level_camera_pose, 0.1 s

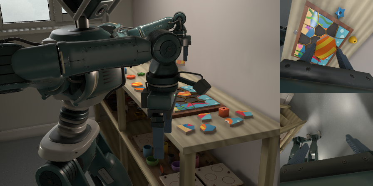R 42 337 643, 0 100 0, -22 0 -98, 110. L 191 397 1611, 1 100 1, 84 -2 55, 61. Base. Camera 597, -1 33 94, 100 3 0
R510584411500600500478500402110 L548599653501600501584498555061 B500500500

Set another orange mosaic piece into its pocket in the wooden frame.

L548599653501600501584499555058 B511486502
